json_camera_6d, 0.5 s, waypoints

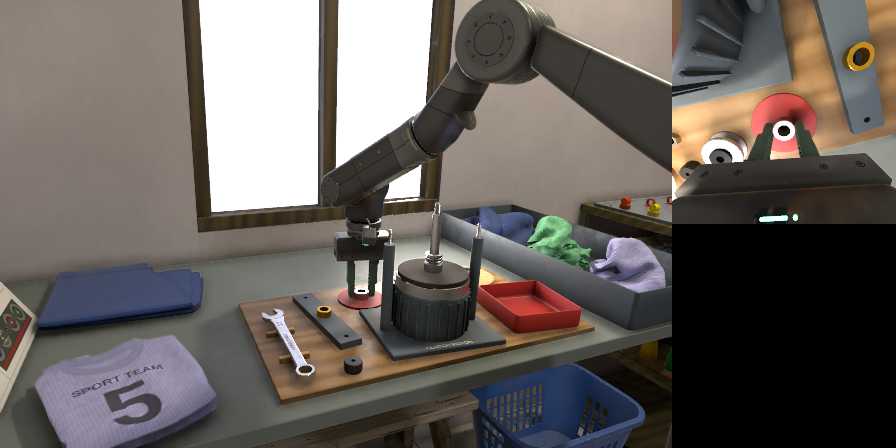R 52 136 946, -1 96 28, -99 3 -15, 31. Base. Camera 423, 2 -96 -28
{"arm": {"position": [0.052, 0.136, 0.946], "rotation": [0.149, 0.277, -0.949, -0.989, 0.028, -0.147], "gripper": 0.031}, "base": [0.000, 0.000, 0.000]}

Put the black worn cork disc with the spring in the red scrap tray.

{"arm": {"position": [0.052, 0.124, 0.943], "rotation": [0.150, 0.276, -0.949, -0.989, 0.028, -0.148], "gripper": 0.045}, "base": [0.000, 0.000, 0.000]}
